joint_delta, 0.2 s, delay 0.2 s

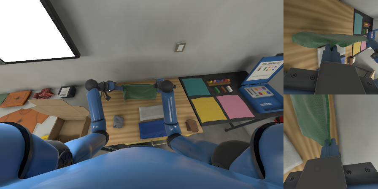R joints -11 11 118 -2 -86 -87, 597 -123 1069, 67 9 -73, 73 10 68, 3. L joints 13 13 111 47 -99 7, 561 164 1068, 40 -64 -65, -12 -74 66, 4. Torso joints 748. Base. Head 0 56. Camera 102 0 1662, 56 0 -83, 0 -100 0

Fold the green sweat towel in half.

R497492557495459498497 L544484543556483595497 B500500500
